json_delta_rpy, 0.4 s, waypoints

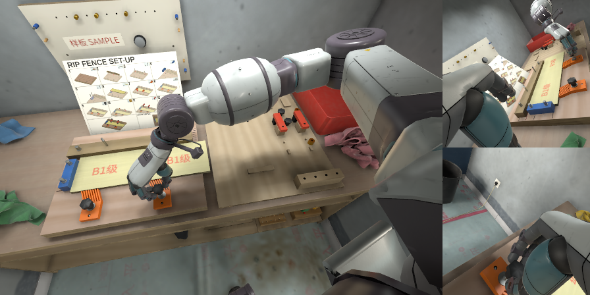R 453 24 107, 0 1 -100, -14 99 1, 23, tips 21 35 153, 34 79 155, 8 79 154. L 636 511 241, 9 -33 -94, -22 91 -35, 119, tips 21 14 152, 30 -130 154, 6 -130 154. Base. Head -27 54. Camera 144 -34 654, 53 -27 -81, -46 -89 0

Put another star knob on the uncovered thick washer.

{"right": {"position": {"x": -0.4, "y": -1.7, "z": -8.6}, "rotation": {"roll": 0.2, "pitch": 0.4, "yaw": 0.0}, "grip": 0.07, "thumb": {"thumb_x": 1.4, "thumb_y": 12.3, "thumb_z": -3.7}, "index": {"index_x": -1.4, "index_y": -6.7, "index_z": -2.2}, "middle": {"middle_x": 0.7, "middle_y": -5.1, "middle_z": -2.0}}, "left": {"position": {"x": -0.1, "y": 0.1, "z": -0.1}, "index": {"index_x": 0.0, "index_y": 0.1, "index_z": 0.0}, "middle": {"middle_x": 0.0, "middle_y": 0.1, "middle_z": 0.0}}, "base": {"forward": 0.0, "left": 0.1, "turn_left": 0.0}, "head": {"pan": 0.1, "tilt": 0.0}}
